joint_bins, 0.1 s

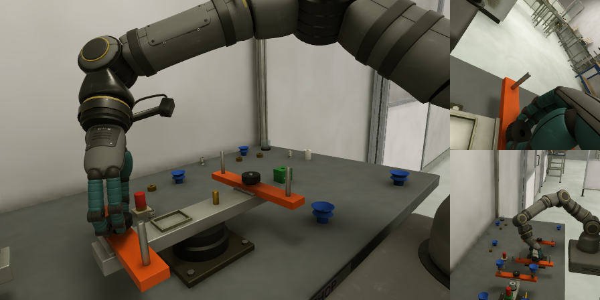R joints 0 48 52 77 0 79 -104, 369 303 98, 0 0 -100, -85 53 0, 25, tips 12 21 104, 18 59 105, 3 59 105. Torso joints 519. Base. Camera 58 380 247, 76 -61 -23, -63 -77 -6

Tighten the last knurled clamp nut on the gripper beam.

139 111 128 151 143 97 150 32 128 128 128 128 128 128 128 128 128 128 128 128 128
